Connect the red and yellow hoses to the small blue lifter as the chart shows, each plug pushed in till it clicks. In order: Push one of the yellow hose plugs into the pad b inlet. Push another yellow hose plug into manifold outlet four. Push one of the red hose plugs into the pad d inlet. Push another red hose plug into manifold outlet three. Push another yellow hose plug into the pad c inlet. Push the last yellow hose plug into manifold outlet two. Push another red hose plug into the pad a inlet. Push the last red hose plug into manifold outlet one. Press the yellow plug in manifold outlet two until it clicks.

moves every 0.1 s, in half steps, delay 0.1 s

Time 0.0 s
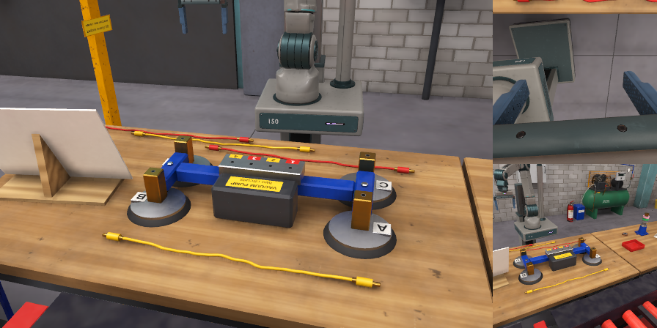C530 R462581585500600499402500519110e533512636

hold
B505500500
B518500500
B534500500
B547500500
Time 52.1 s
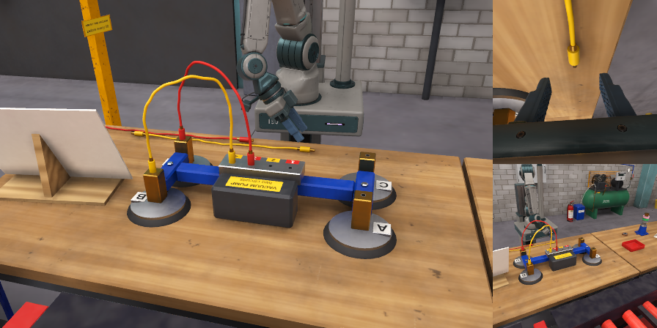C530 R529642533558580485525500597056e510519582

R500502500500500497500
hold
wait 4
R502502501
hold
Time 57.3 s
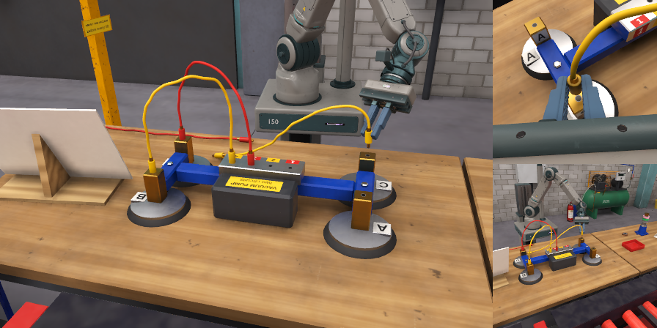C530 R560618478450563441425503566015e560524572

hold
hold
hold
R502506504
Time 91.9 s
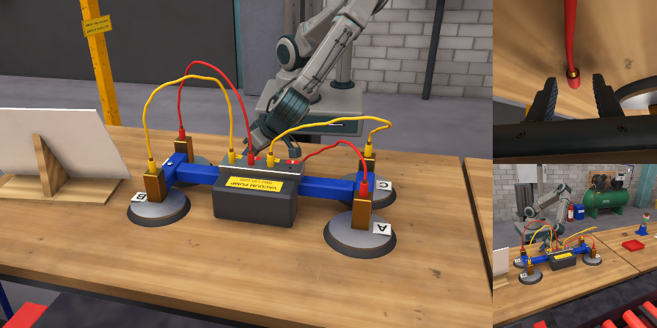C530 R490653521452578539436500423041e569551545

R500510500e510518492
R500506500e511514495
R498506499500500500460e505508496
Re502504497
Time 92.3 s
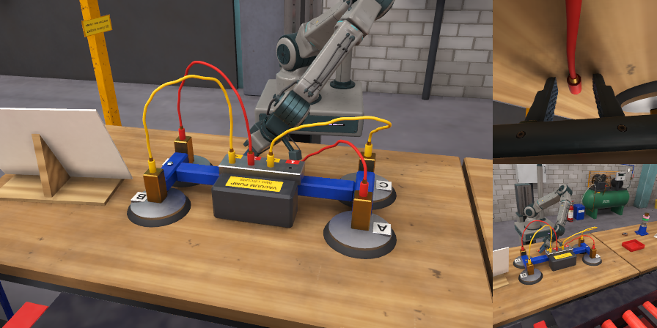C530 R490653521452578540436499423039e571554544

hold
hold
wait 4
R500488497491504503500
R500466493478510507500
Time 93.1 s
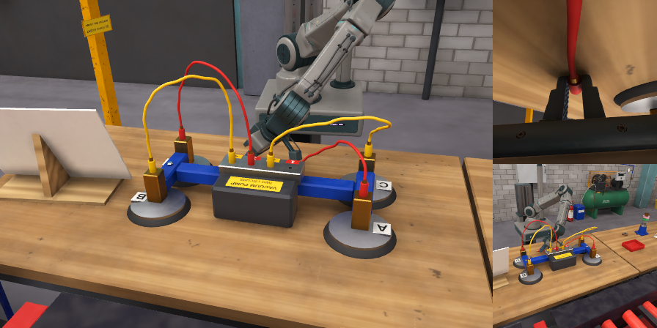C530 R490653521452578539436499423015e572553545

R504442483465516512500
R509432472455522515500
R517430458447528517500
R521434446441530515500
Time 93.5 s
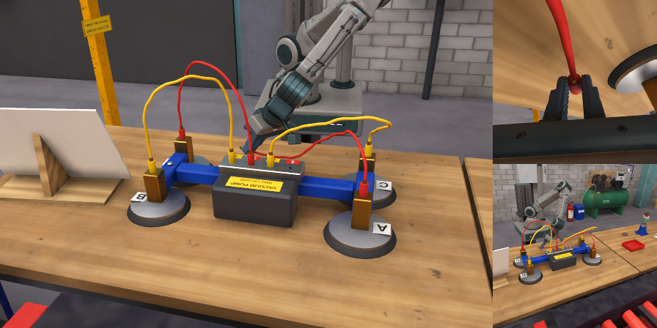C530 R492641516449583523427473437015e577545556

R525438437439530511500
R525444432437532507500
R526446431437532503500
R529450430437532500500
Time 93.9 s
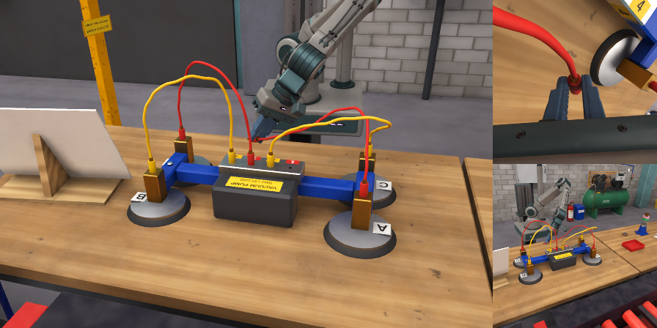C530 R497628503446584497419447475015e584543565

R532452430436530494500
R533454428436528490500
R534458424437528485500
R537464419438528484500
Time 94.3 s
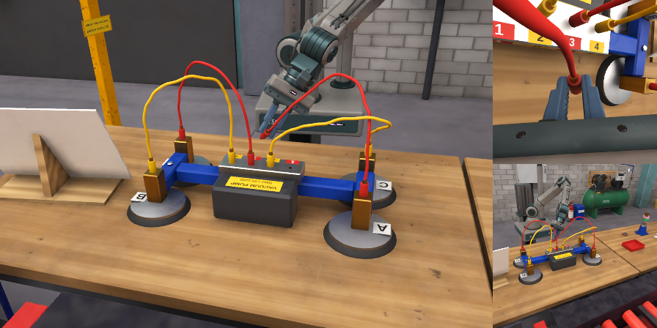C530 R504618488447579471415450519015e589543570

R544478416439526479500
R543492418441522476500
R532512437448518476500
R519526462456514479500
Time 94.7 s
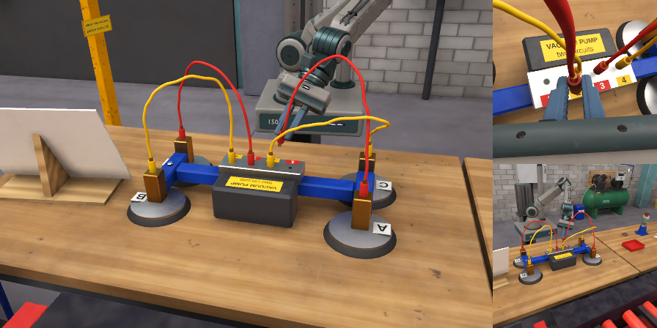C530 R513614470451569447416479551015e589544569

R509528484470510484500
R503520495481506489500
hold
R502502501497500498500
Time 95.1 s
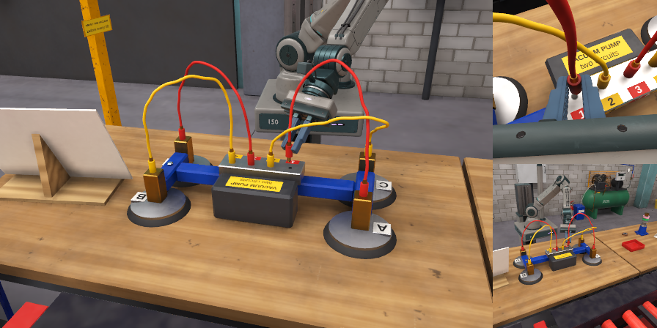C530 R514619467454562437419499559015e582538569

hold
hold
hold
hold
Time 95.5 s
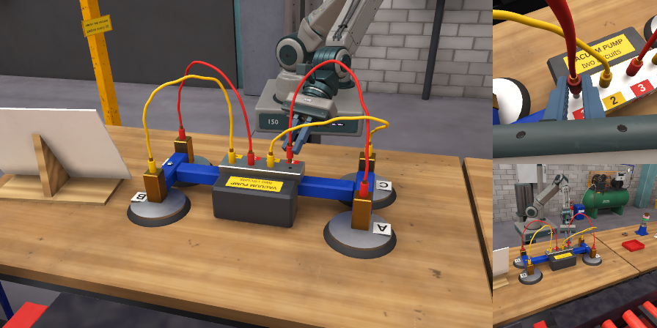C530 R515619467454562437419500559015e581537569

R498506499
R500512497
R501514498
R500512500
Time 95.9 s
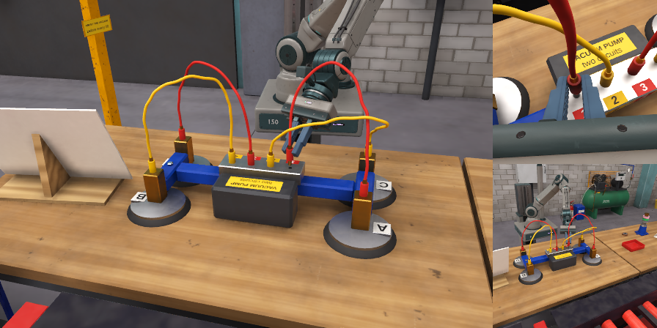C530 R515621467454562437419500559015e580537568

R500512500
R500512500
R500512500
R500510500
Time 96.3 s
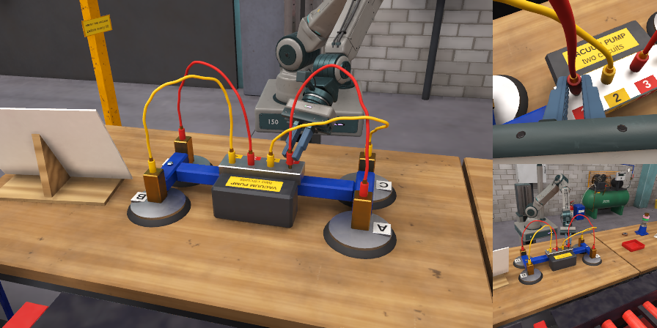C530 R515623467454562437419500559015e579537567

R498508499
hold
hold
R500514500
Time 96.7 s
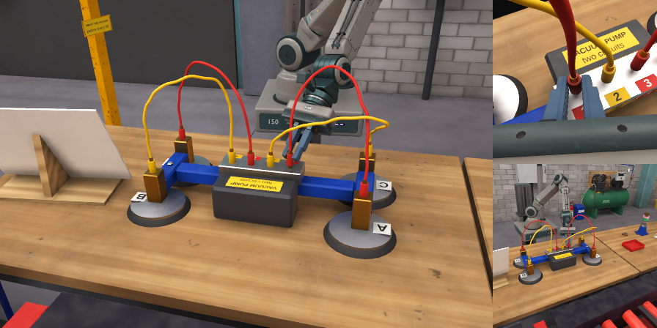C530 R515623467454562436419500559015e578536567

R500520500
R500524500
R500526500
R500528497
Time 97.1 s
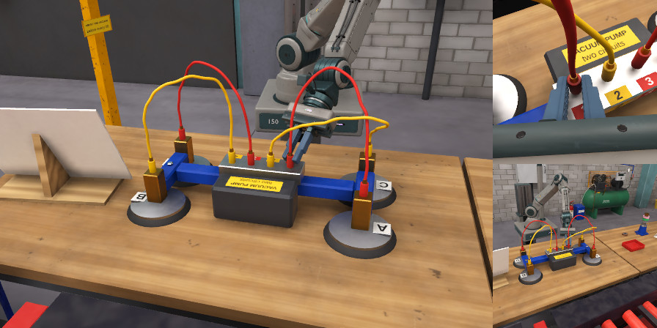C530 R515625467454561436419500559015e576536565

R500522497
R498516499
R498510499
R498502499
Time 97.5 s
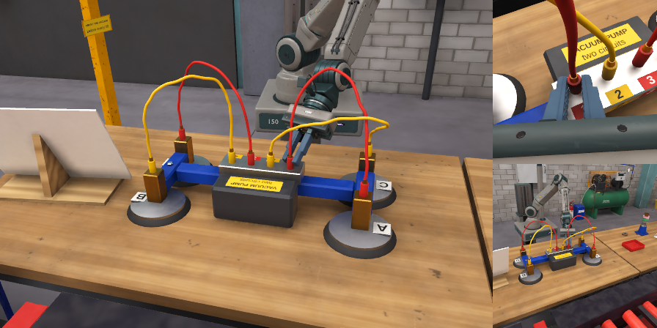C530 R515626467454561436419500559015e575536565

R500498500
R500496500
hold
hold
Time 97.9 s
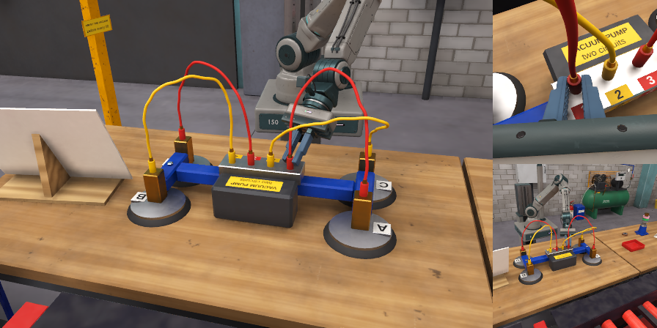C530 R515626467454563437419500559015e577537566

R500500500
hold
hold
hold
R500500500500500500511
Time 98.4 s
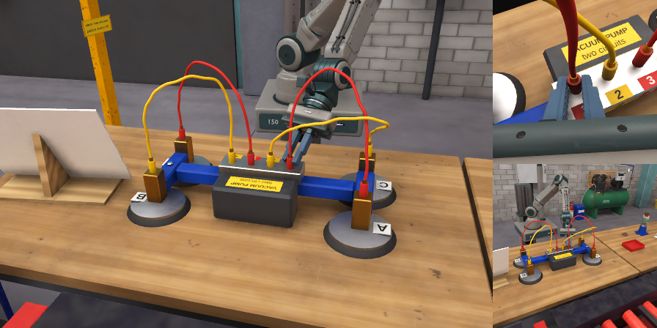C530 R515626467454562437419500559015e577536566

hold
R500500503
R506490512
R517478524
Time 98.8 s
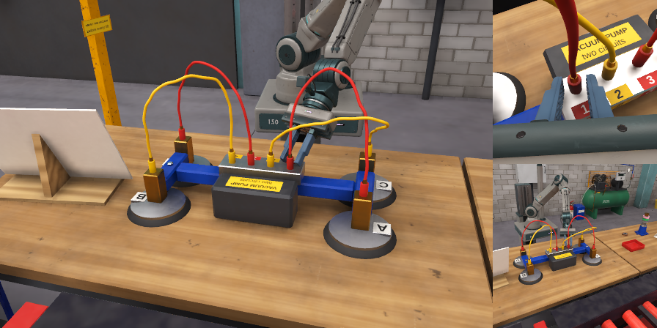C530 R515625468454562437419500559026e578536567

R530462541
R534452553500502500503
R511458551502512501500
R478472538502524501500
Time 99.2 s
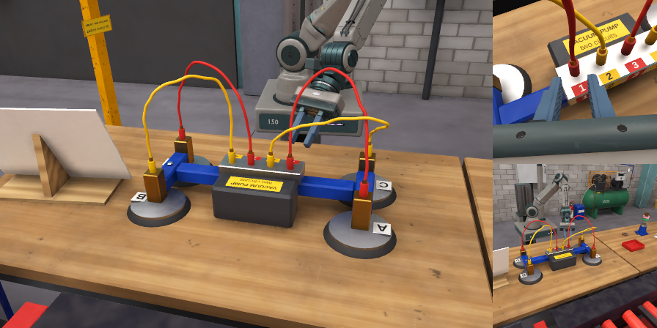C530 R520616478452563438421500561029e591539579

R454498510499524502500
R446520487499518502500
R452528478499512502500
R472522481
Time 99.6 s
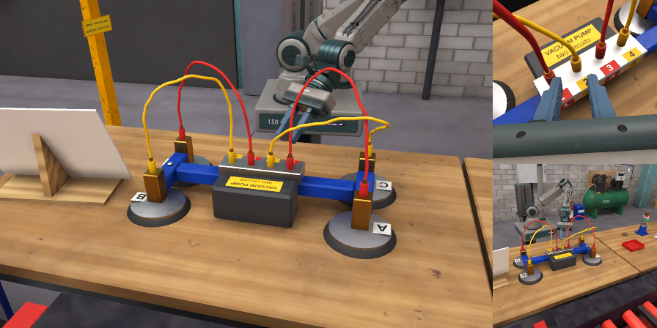C530 R511618477444562445430500571029e597549571

R489512492
R494504498
hold
hold
